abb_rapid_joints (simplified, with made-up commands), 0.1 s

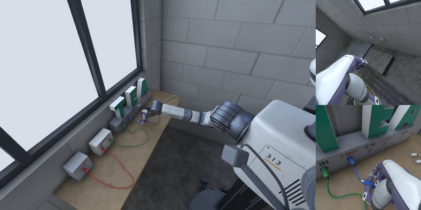R joints -36 25 63 105 24 -72 82, 177 -719 839, 46 -4 -89, -40 -90 -16, 0, tips 17 35 105, 19 57 107, 7 45 63, -10 43 56, -22 42 51. L joints 119 19 -80 108 86 -100 88, 451 -13 1244, 0 0 -100, -100 0 0, 96, tips 15 12 123, 21 -106 124, 4 -106 125, -13 -107 122, -28 -104 102. Torso joints 715. Base. Camera 517 -78 1593, -47 -61 -64, -79 61 0
T_ROB_R: MoveAbsJ [-36.4,24.6,62.8,105.2,23.9,-72.3,82.0], v10, fine, tool0;
T_ROB_R: g_MoveTo 0.2;
T_ROB_R: Set_thumb [17.1,35.4,105.1];
T_ROB_R: Set_index [18.6,56.6,107.2];
T_ROB_R: Set_middle [6.7,44.7,62.7];
T_ROB_R: Set_ring [-10.3,43.0,55.5];
T_ROB_R: Set_little [-22.0,42.0,50.8];
T_ROB_L: MoveAbsJ [119.4,18.9,-79.7,108.1,85.5,-99.6,88.2], v10, fine, tool0;
T_ROB_L: g_MoveTo 96.0;
T_ROB_L: Set_thumb [15.0,12.0,123.1];
T_ROB_L: Set_index [21.1,-105.6,124.2];
T_ROB_L: Set_middle [4.0,-106.2,125.3];
T_ROB_L: Set_ring [-12.6,-106.9,121.5];
T_ROB_L: Set_little [-28.2,-104.4,102.2];
Set_torso [714.5];
Set_base [0.0,0.0,0.0];

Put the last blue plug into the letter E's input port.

T_ROB_R: MoveAbsJ [-32.4,26.1,64.2,102.0,17.4,-79.9,92.3], v200, fine, tool0;
T_ROB_R: g_MoveTo 0.0;
T_ROB_R: Set_thumb [21.1,55.3,94.2];
T_ROB_R: Set_index [23.6,37.5,94.2];
T_ROB_R: Set_middle [6.7,44.7,62.6];
T_ROB_R: Set_ring [-10.6,43.6,55.3];
T_ROB_R: Set_little [-21.4,41.2,51.1];
